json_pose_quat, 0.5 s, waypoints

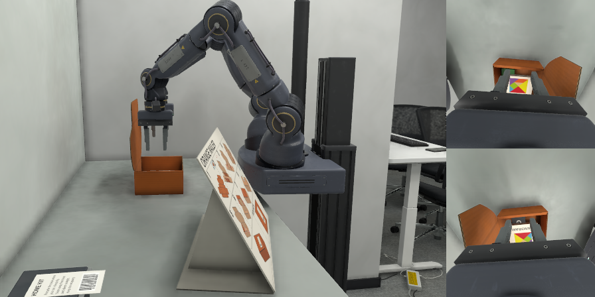R 477 -198 173, -1 0 -100, -100 -3 1, 39. L 467 82 173, -1 0 -100, 100 4 -1, 45. Base. Camera 341 1423 422, -7 -98 -19, -100 7 1
{"right": {"position": [0.477, -0.198, 0.173], "rotation": [0.001, 0.716, -0.698, -0.004], "gripper": 0.039}, "left": {"position": [0.467, 0.082, 0.173], "rotation": [0.002, -0.693, -0.721, 0.003], "gripper": 0.045}, "base": [0.000, 0.000, 0.000]}

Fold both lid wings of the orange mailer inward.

{"right": {"position": [0.551, -0.230, 0.246], "rotation": [0.013, 0.716, -0.698, -0.014], "gripper": 0.046}, "left": {"position": [0.539, 0.120, 0.246], "rotation": [0.014, -0.693, -0.721, 0.012], "gripper": 0.046}}
